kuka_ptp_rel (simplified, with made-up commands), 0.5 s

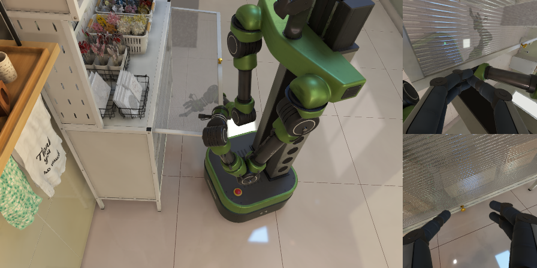R joints 87 -24 97 -118 89 -166, 275 -454 356, 63 -42 -66, -62 -78 -9, 71, tips 0 -44 145, 12 43 147, -12 43 147. L joints -8 14 142 109 -108 163, 264 15 818, -40 -53 -75, -35 -67 66, 0, tips 0 4 144, 12 -3 146, -12 -4 146. Torso joints 252. Camera 696 745 1798, -26 -55 -80, -93 35 6

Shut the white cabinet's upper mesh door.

R: PTP_REL {A1 0.13, A2 -0.01, A3 -0.09, A4 -0.03, A5 0.07, A6 -0.14}
R: GRIP(71.4)
L: PTP_REL {A1 -0.12, A2 -0.58, A3 0.11, A4 -0.67, A5 -0.28, A6 -0.87}
L: SET_index({index_x 0.0, index_y -0.8, index_z 1.3})
L: SET_middle({middle_x 0.0, middle_y -1.0, middle_z 0.1})
